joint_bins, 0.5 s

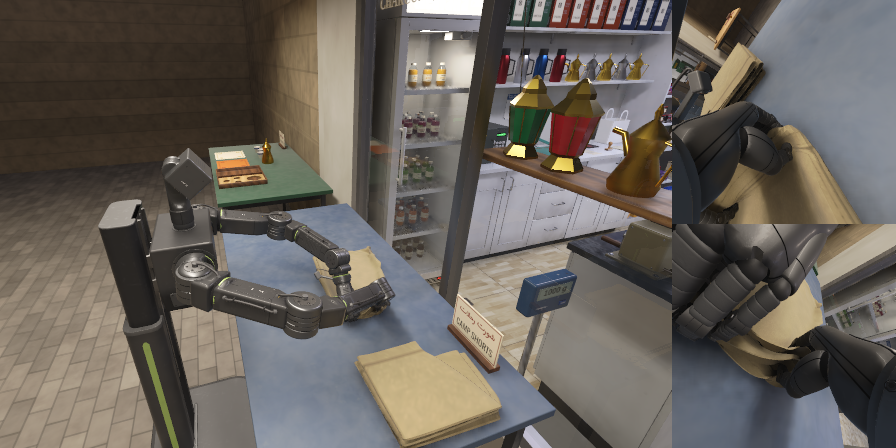R joints 83 41 -96 66 126 -47 -79, 641 -190 14, 27 5 -96, 15 98 9, 1, tips 15 43 96, 17 55 103, 4 56 103, -10 62 103, -23 64 92. L joints 82 -4 -94 60 100 -52 -36, 520 -181 12, 8 4 -100, 5 100 5, 4, tips 14 -40 97, 17 -55 104, 3 -57 103, -11 -63 102, -23 -65 92. Torso joints 615. Base. Camera 158 -1094 835, 30 85 -43, 94 -34 0

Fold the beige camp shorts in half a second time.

129 126 127 128 126 129 130 91 125 103 138 129 141 133 128 134 130 128 130 128 128 130 128 128 131 128 131 127 128 129 93 125 155 139 129 115 132 128 121 132 128 126 128 128 126 128 128 128 128 128
